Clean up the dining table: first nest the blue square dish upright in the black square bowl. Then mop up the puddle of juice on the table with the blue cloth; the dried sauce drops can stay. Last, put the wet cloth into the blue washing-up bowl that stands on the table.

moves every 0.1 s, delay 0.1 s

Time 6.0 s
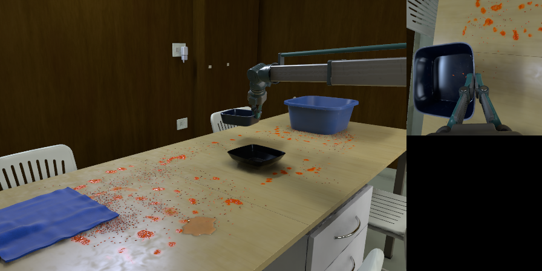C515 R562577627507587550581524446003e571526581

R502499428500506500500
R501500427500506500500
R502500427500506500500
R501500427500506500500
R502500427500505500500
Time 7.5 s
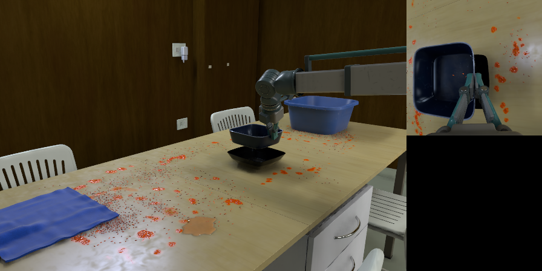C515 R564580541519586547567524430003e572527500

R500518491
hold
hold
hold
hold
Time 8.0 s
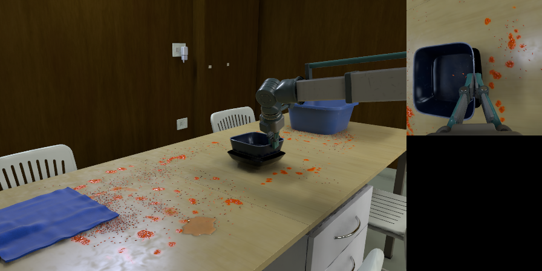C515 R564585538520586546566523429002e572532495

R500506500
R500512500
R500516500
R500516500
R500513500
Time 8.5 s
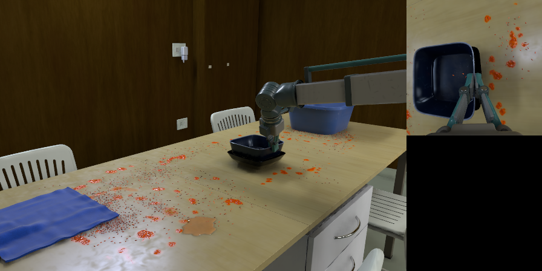C515 R564589538519586546566523429002e572535496

R500510500
hold
hold
hold
hold
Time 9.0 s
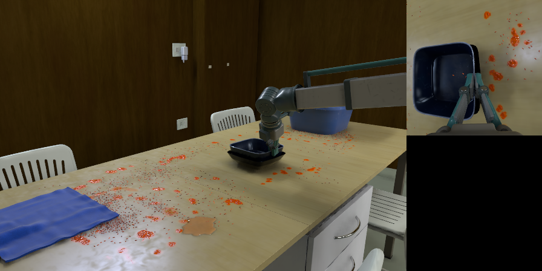C515 R564592538519586546566523429002e572538496

R500500500500500500526
hold
hold
hold
hold
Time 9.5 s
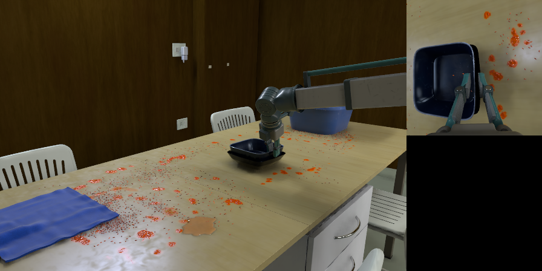C515 R564592538519586546566523429022e572538496

hold
R499496497
R497487492
R493476486500499500500
R487465481500497500500
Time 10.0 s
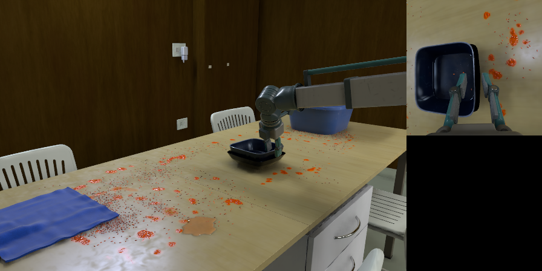C515 R563590536519586546566523429032e571537495

R479465482501492499540
R469473486501486498540
R462483491501481496540
R458491495501478496540
R457495497501477496535
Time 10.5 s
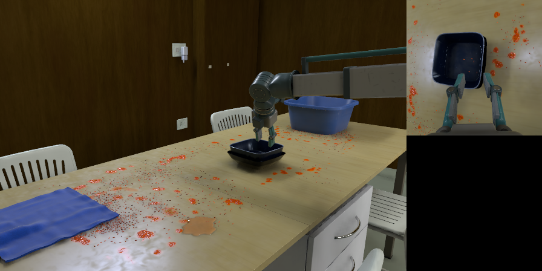C515 R553579530514586550577522440045e566528488

R457497498501476496500
R457498499501476496500
R457499499501476496500
R457498499501476496500
R458498498501476496500
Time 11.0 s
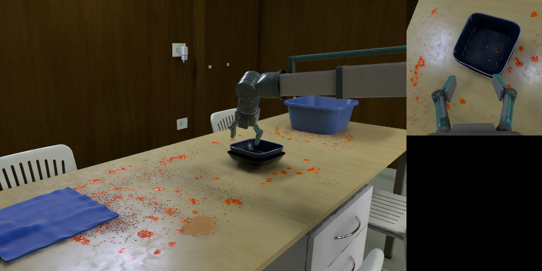C515 R535578530502584554594517469074e556527486

R457498498501476496500
R457499498501476497500
R458499498501476497500
R458498498501476496500
R458498498501476496500
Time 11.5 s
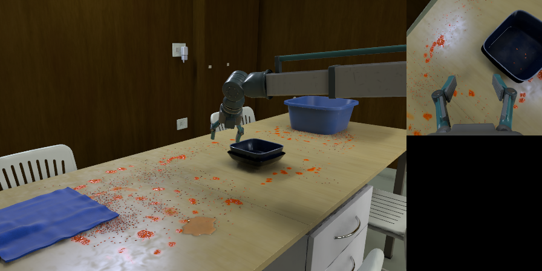C515 R518577529488584553599512503074e547527486

R457498498501476496500
R457499498501476496500
R457498498501476496500
R458498498501476497500
R458498498501476497500
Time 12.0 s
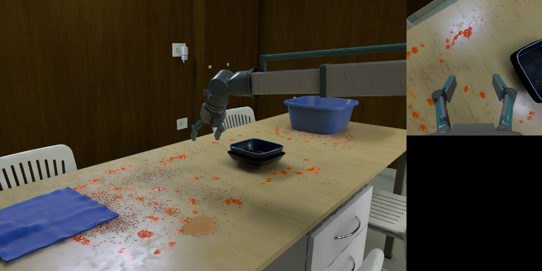C515 R500576528476584548593506536074e536526488

R459498498501477497500
R460498498501478496500
R465498498501480497500
R472499498501484498500
R481499499500489499500
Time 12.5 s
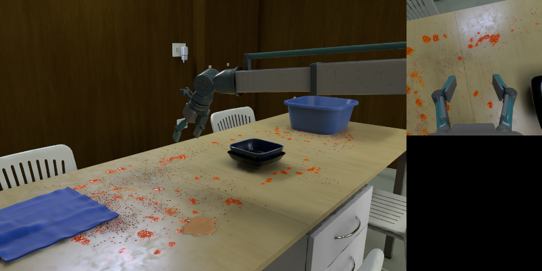C515 R485576527467585540578501563074e526525491

hold
hold
hold
hold
hold
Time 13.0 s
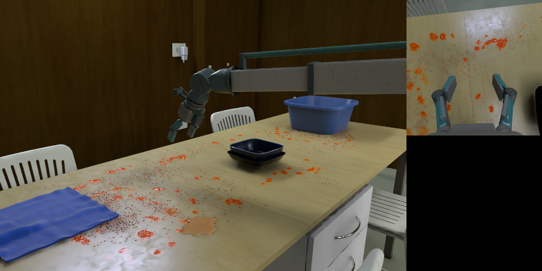C515 R481576527465585538573500568074e523525493

B500504500
B500512500
B500522500
B500531500
B500540499
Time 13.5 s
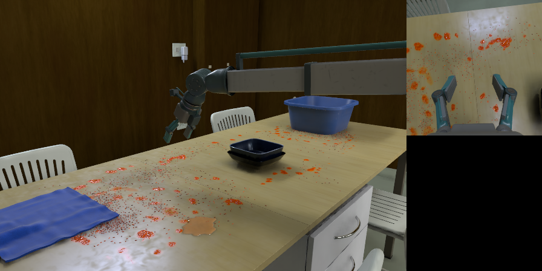C515 R477576523464585538573500568074e520525490

B500547499
B500553499
B499559500
B499564499
B500568499
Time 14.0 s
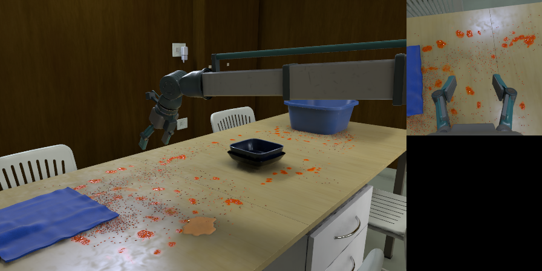C515 R459576503464585538573500568074e503525471

B500570499
B499572499
B499572499
B500571499
B500569500
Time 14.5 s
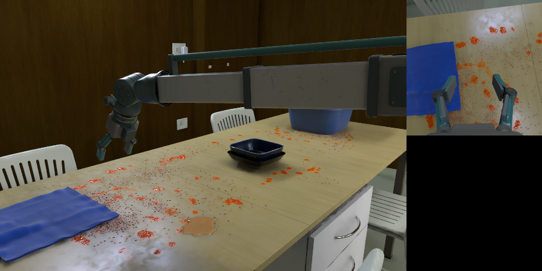C515 R433575476465585538574500568074e478525445

B499566500
B499562499
B500556499
B500550499
B499543500
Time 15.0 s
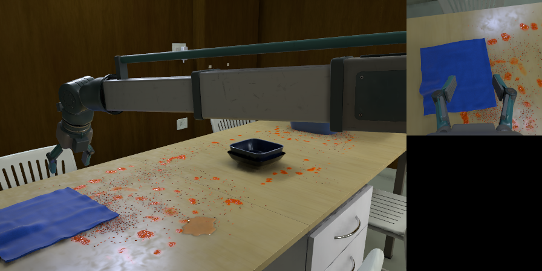C515 R411576453465585538574500567074e454525421

B499535500
B500526500
B500518499
B500509500
hold
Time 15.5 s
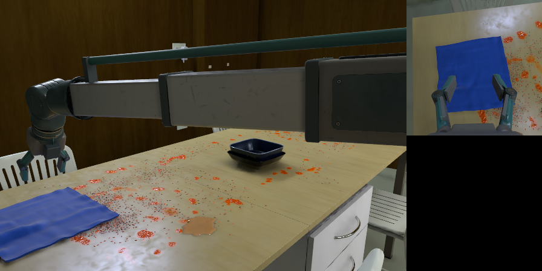C515 R401576443465585538574500567074e443525408

hold
hold
hold
hold
hold
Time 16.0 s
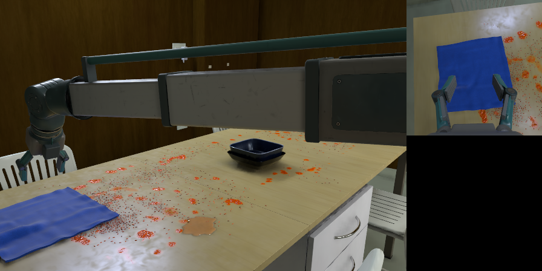C515 R401576442465585538574500567074e443525408

R499510501
R497522502
R494539503
R492551504
R491558504
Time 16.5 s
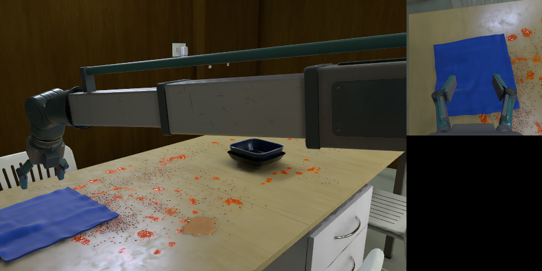C515 R400583443465585538574500567074e442530409

R491557504
R494547503
R496536502
R498524501
R500518500
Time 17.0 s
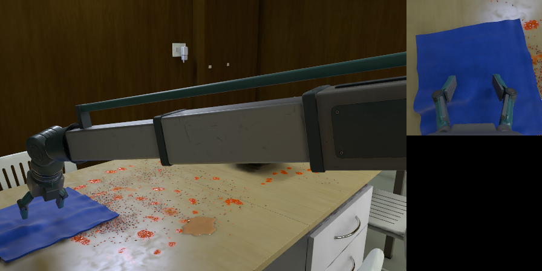C515 R397603444465585538574500567074e438548410

R500511500
hold
hold
hold
R500501500
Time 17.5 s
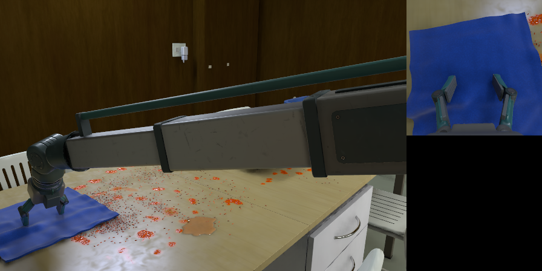C515 R397606444465585538574500567074e438553410

hold
hold
R500501500499500500490
R500501500499500499490
R501500500499500499490
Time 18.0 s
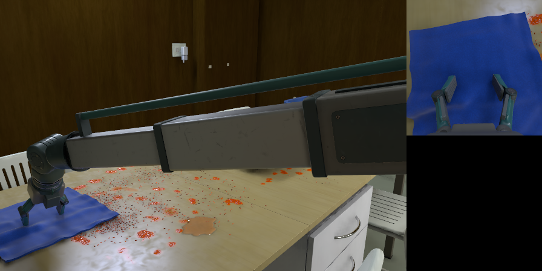C515 R397606444465586538574500567074e438552410

R501499499499500499490
R500500499498500499490
R500499499498500499490
R500500499498500498490
R500500500498500498490
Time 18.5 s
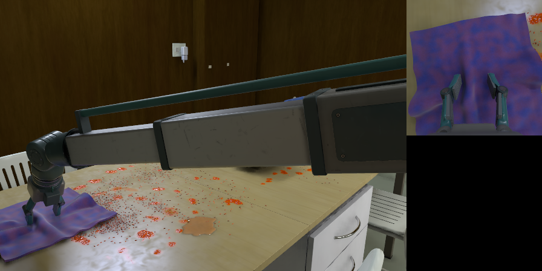C515 R397606444466587537574500567053e438551411

R500500500499500499490
R500501500499500500490
R500501500500500500490
R500502500500500500490
R499502500500500500490
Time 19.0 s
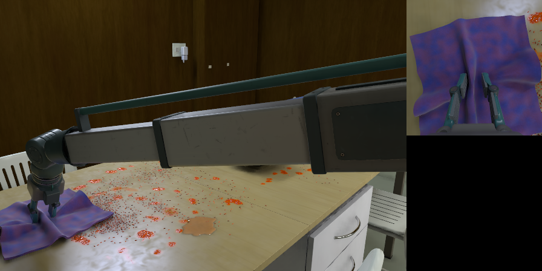C515 R397605444467588536574500567029e437550411

R499502500500500500490
R499502500500500500490
R499502500500500500492
R499502500500500500494
hold
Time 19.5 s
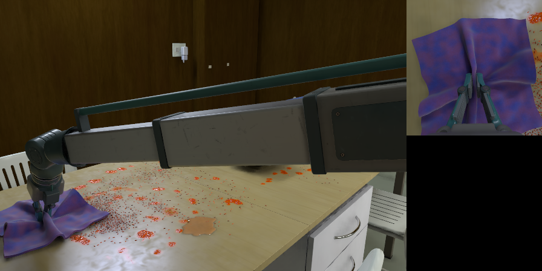C515 R397605444467587536574500567006e437550411

hold
hold
hold
R500501501499500500490
hold
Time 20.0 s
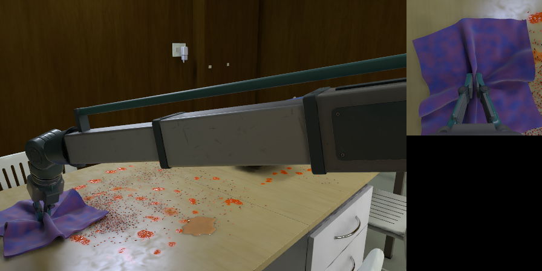C515 R397605444467587536574500567005e437550411

hold
R500502500500500500500
hold
hold
hold
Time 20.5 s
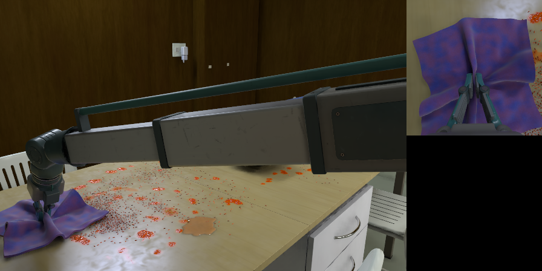C515 R397605444467588536574500567005e437550411

hold
hold
hold
hold
hold
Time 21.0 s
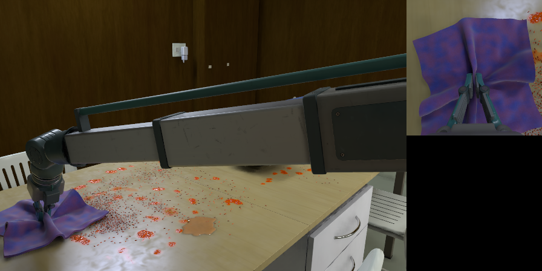C515 R397605444467588536574500567005e437550411

hold
hold
hold
hold
hold
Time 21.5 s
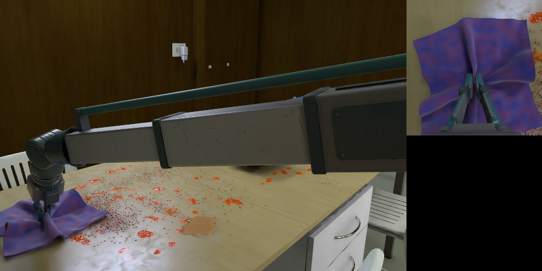C515 R397605444467588536574500567005e437550411

hold
R499490500
R499477500
R499457501
R500443500
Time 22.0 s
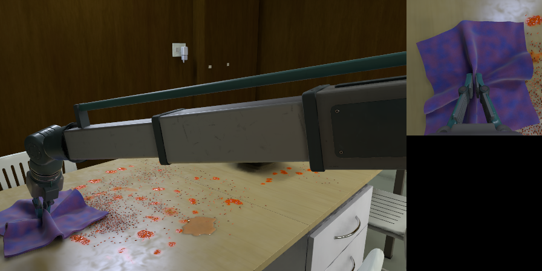C515 R397601444467588535574500567005e437548411

R501432500
R504429500
R511429499500501500500
R521432499500502500500
R535440497500503500500
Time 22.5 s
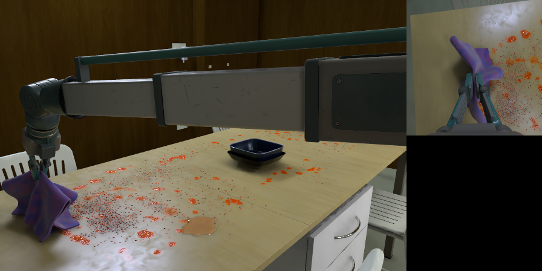C515 R399574444468588536574500567005e438525411

R548450496500504500500
R559464495499505500500
R566476494499506499500
R571488494499506499500
R573495494499506499500
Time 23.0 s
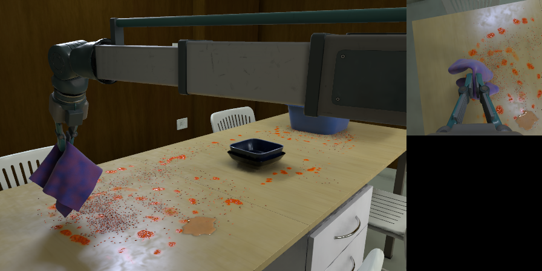C515 R420557442470588537578501563005e456508408

R574498494499506499500
R573500494500507499500
R574500494500507499500
R573501493500507499500
R574500494499506499500
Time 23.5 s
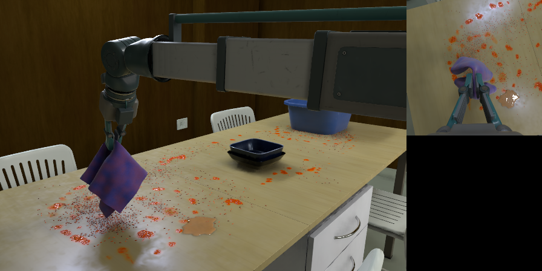C515 R450556440474588539583500556005e482507403

R574501493499506499500
R574504494499506499500
R572509493499507499500
R568520494499506499500
R563532495499506499500
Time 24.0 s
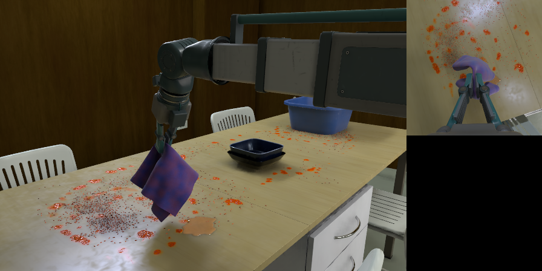C515 R480558437478589539587500549005e509507398

R551546496500505499500
R539557497
R524565497
R514567498500502500500
R506562499
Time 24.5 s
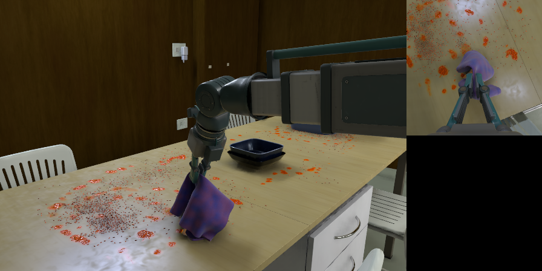C515 R498579436480589540590500544005e526522395

R503553499
R501541500
R501531500
R500525500
R500521500
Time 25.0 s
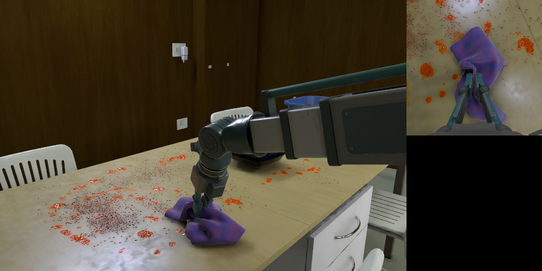C515 R499598436481589541590500543005e526540395

R500514500
hold
R500503499
hold
hold
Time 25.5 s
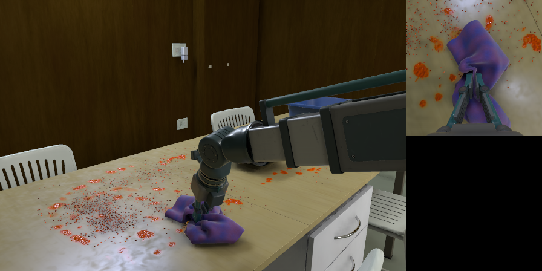C515 R499602436481589540590500543005e526544395

R500501500
hold
hold
hold
hold
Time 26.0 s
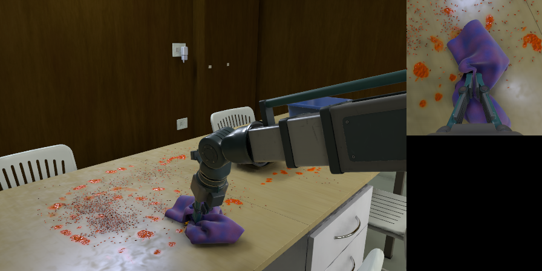C515 R499602436481589541590500543005e526544395

hold
hold
hold
hold
hold
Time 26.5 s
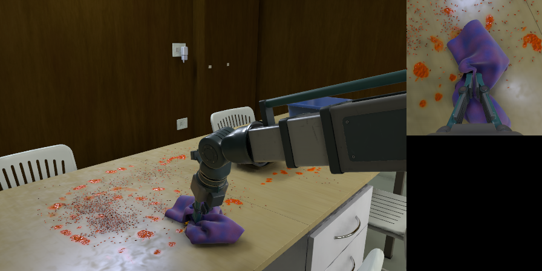C515 R499602436481589541590500543005e526544395

hold
hold
hold
R502501496
R505501490
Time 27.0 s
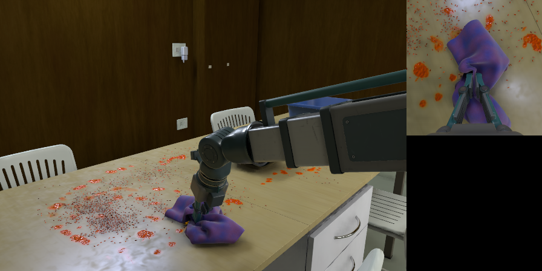C515 R499602436481589541590500543005e526544395

R512501490
R520501498
R522501511
R516501525
R502501532
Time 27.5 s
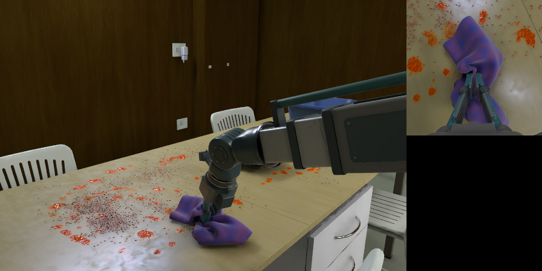C515 R505602435480589540590500543005e531544394

R486501531
R474501521
R466501508
R466501493500500500500
R470501480
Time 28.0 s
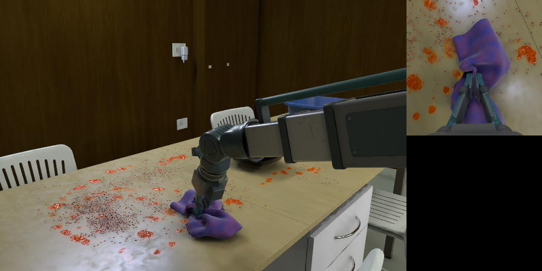C515 R498602444481590540590500543005e526545403

R479501469
R490501463
R503501463
R516501466
R526501476
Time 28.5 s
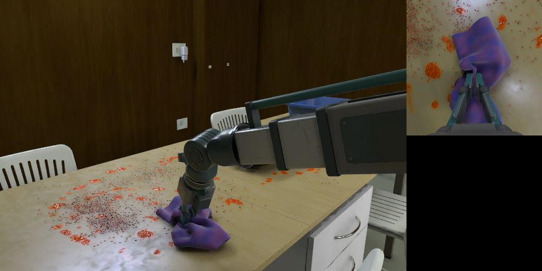C515 R492602431481589541590500543005e520545393

R533501489
R534501504
R532501518
R523501529
R513501536
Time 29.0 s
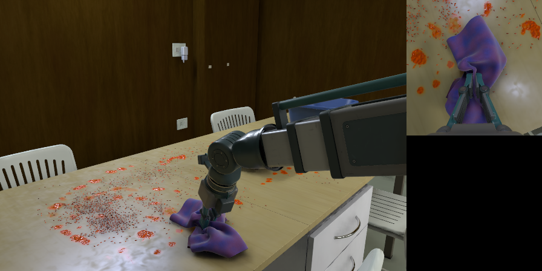C515 R504603430480590540590500544005e531544389

R500501539
R488501537
R476501529
R467501517
R465501501
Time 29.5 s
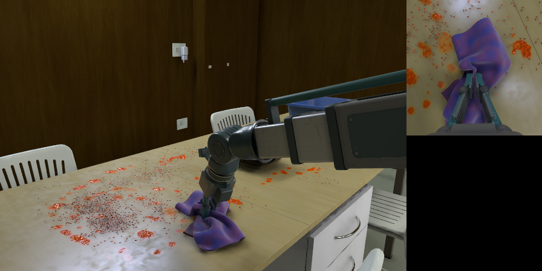C515 R502603443481590540590500544005e530544401

R467501486
R476501474
R487501466
R502501466
R517501472
